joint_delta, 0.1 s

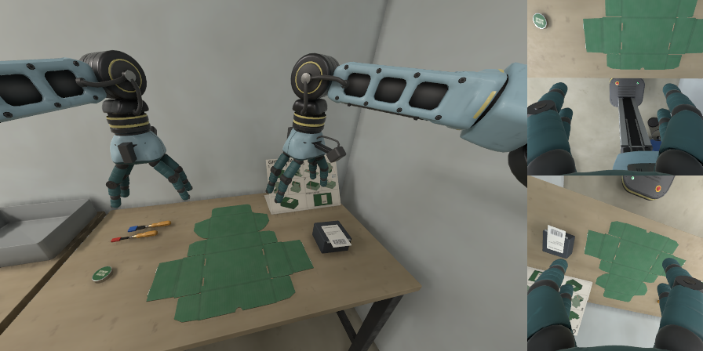R joints 144 33 -120 86 -50 94 116, 475 -168 427, 8 2 -100, -31 95 -1, 112, tips 19 -66 131, 19 66 131, -19 66 131, -19 -66 131. L joints 139 23 -121 70 -46 98 -52, 503 151 427, 0 0 -100, 0 -100 0, 112, tips 19 66 131, 19 -66 131, -19 -66 131, -19 66 131. Torso joints 710. Base. Head -11 28. Camera 143 -18 638, 87 -18 -47, -20 -98 0

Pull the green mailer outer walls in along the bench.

R404495513463390400232500 B500500500
